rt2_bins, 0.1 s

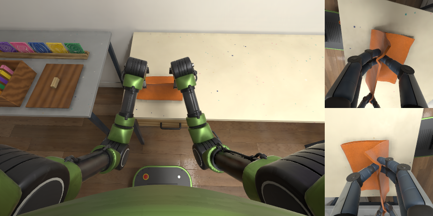R 582 -79 925, 4 -1 -100, -100 4 -4, 0, tips 0 -5 146, 12 5 147, -12 5 148. L 584 107 926, 5 0 -100, 100 6 5, 0, tips 0 9 145, 12 -4 147, -12 -5 147. Base. Head 0 63. Camera 97 0 1603, 45 0 -89, 0 -100 0

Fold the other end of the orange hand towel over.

0 135 128 126 128 134 128 255 128 128 128 128 128 128 128 128 128 135 128 126 127 134 127 254 128 128 128 128 128 128 128 128 128 128 128 128 128 128
